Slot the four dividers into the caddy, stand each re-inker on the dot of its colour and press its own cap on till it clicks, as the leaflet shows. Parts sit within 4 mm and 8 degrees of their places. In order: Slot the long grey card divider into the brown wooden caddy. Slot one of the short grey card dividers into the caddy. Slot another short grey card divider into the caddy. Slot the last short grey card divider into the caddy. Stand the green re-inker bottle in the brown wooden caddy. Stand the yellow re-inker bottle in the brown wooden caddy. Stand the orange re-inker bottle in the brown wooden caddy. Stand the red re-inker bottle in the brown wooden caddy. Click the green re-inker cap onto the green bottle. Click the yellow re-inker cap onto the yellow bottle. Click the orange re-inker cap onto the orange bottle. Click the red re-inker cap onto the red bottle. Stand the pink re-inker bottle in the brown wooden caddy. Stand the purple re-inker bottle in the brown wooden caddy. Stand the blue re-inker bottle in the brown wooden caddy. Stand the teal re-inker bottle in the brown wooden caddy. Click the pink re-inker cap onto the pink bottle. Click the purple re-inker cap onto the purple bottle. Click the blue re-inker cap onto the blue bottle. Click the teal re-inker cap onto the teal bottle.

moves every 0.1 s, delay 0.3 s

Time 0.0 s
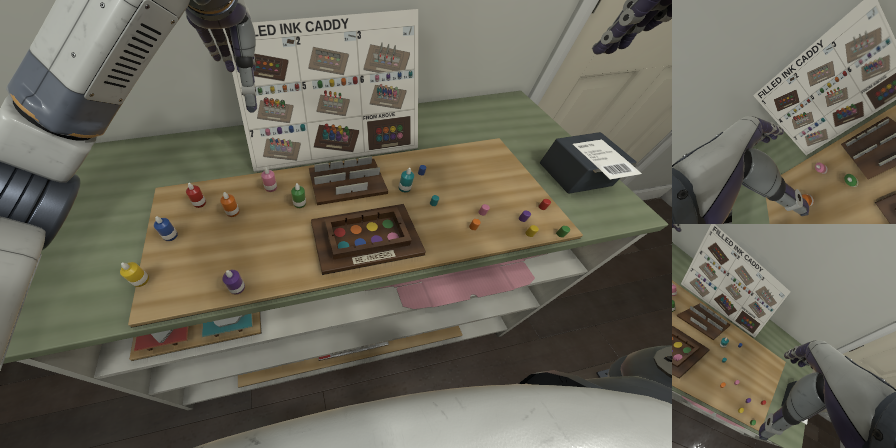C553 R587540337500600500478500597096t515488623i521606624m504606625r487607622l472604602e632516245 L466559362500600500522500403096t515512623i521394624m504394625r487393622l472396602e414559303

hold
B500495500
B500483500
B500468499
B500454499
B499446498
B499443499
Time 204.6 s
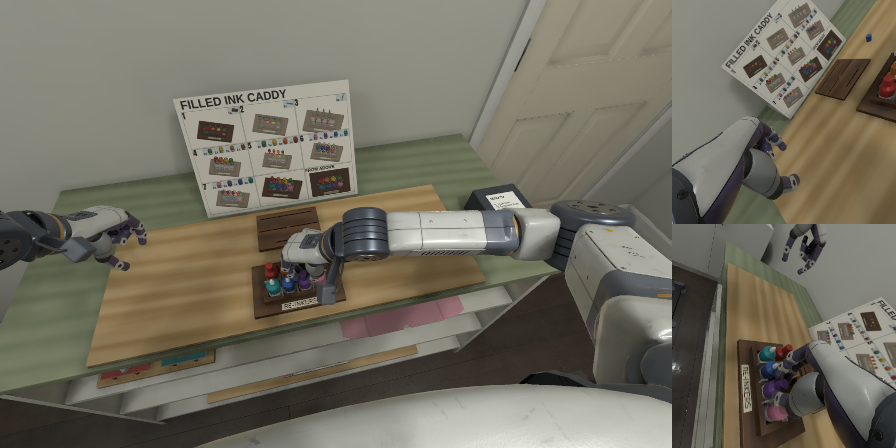C553 R483640323495600502408494538015t515531624i524560625m507562624r490542556l478541551e591591313 L404621325500600500479500402025t515481625i515426625m506457574r490460566l478461559e360561228

R500488500r500500502l500500503
R502478504t500493501i500506500m500506500r500500502l500500502
R510475518r500500502
R520479532r500500502e518473504
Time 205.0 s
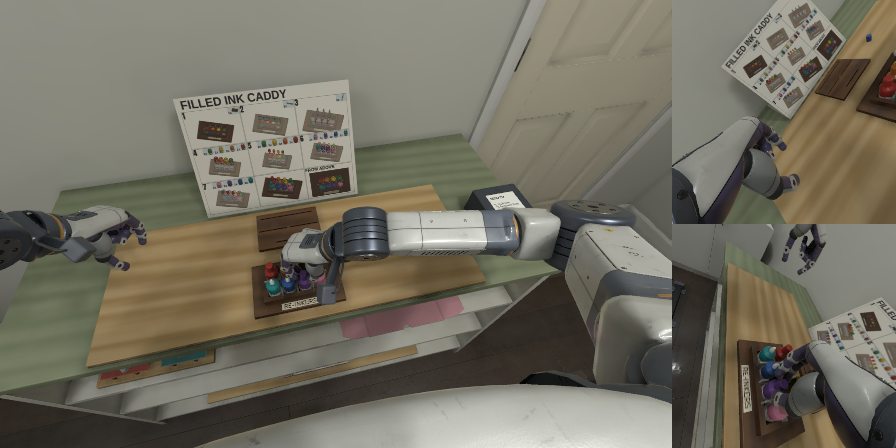C553 R483640323495600502408494538017t515531624i524563626m507564625r490541563l479539557e591591313 L404621325500600500479500402025t515481625i515426625m506457574r490460566l478461559e360561228

R527488544t500498500r500500502l501500501
R530497549
R531502551
R532502552
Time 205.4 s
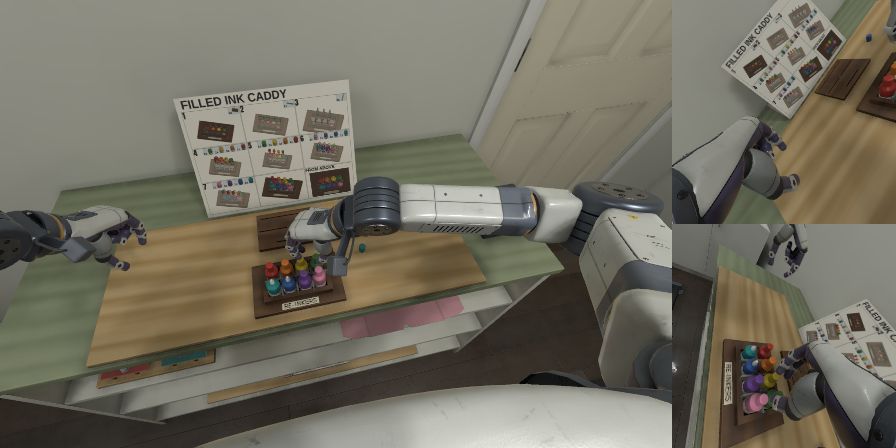C553 R488631332495600503408494538029t515525625i524569626m507569625r490540565l478539559e595584315 L404621325500600500479500402025t515481625i515426625m506457574r490460566l478461559e360561228

R531502551
R531502550
R531506550
R529511547
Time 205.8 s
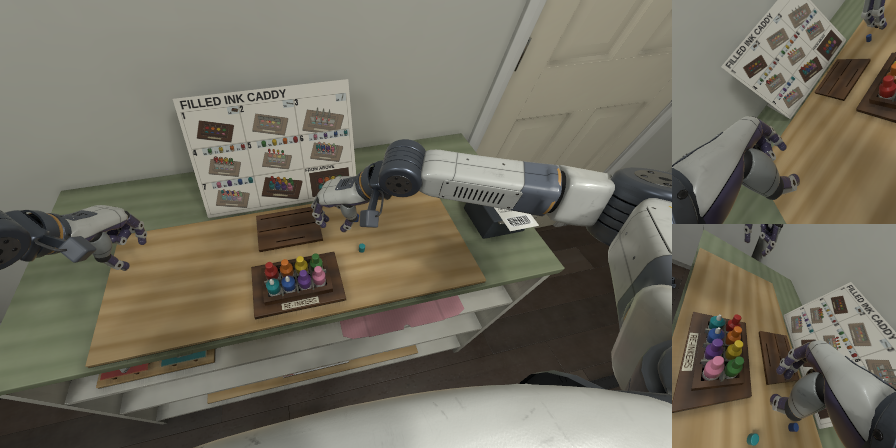C553 R500631352495600502408494538030t515525625i524569626m507569625r490540566l479539559e602577314 L404621325500600500479500402025t515481625i515426625m506457574r490460566l478461559e360561228

R520523534
R511535518
R504537506
R501529501e495510499
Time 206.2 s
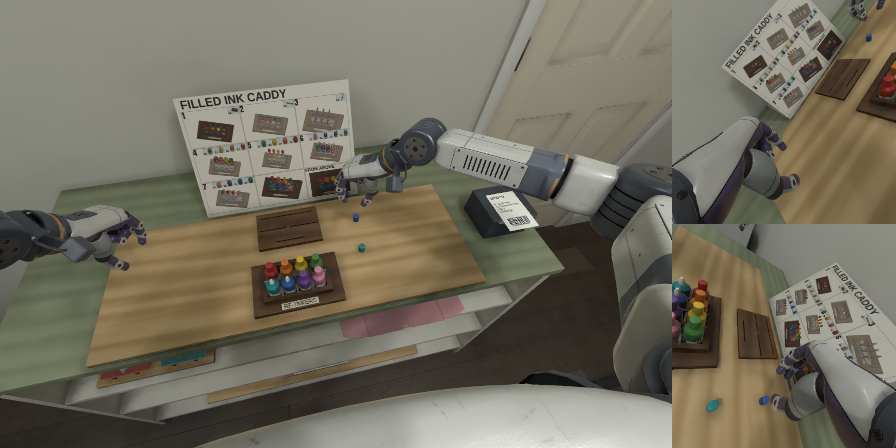C553 R512634371494600502408494538030t515525625i524569626m507569625r490540566l479539559e602575314 L404621325500600500479500402025t515481625i515426625m506457574r490460566l478461559e360561228

R500517500e497504500
R500508499
hold
hold
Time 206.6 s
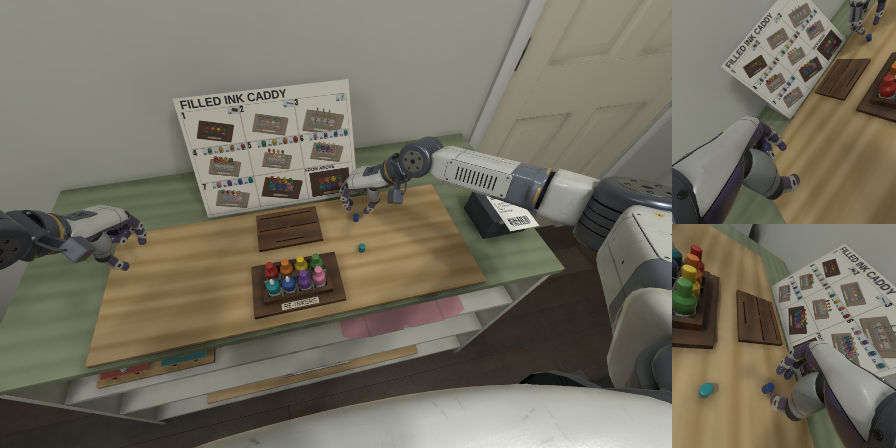C553 R514647374495600502408494538030t515525625i524569626m507569625r490540566l479539559e599581314 L404621325500600500479500402025t515481625i515426625m506457574r490460566l478461559e360561228

R500500500
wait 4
R498506499
R497512498
R498516498
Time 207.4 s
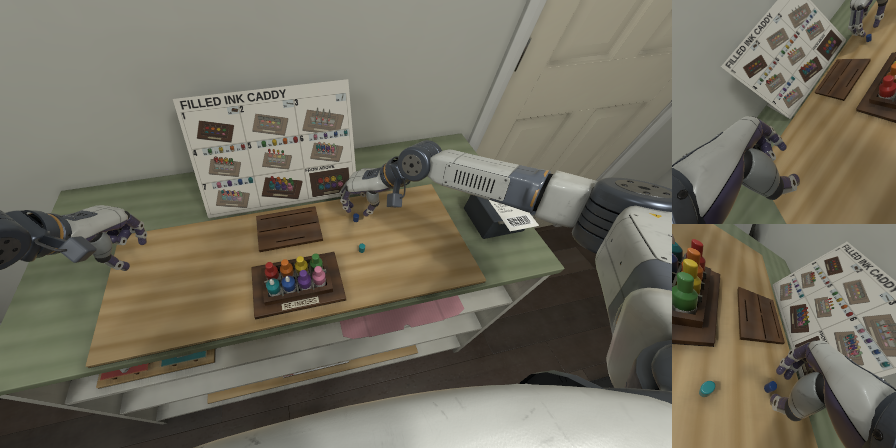C553 R514648374495600502408494538030t515525625i524569626m507569625r490540566l479539559e599581314 L404621325500600500479500402025t515481625i515426625m506457574r490460566l478461559e360561228

R499515500
R500510500
hold
R500500500
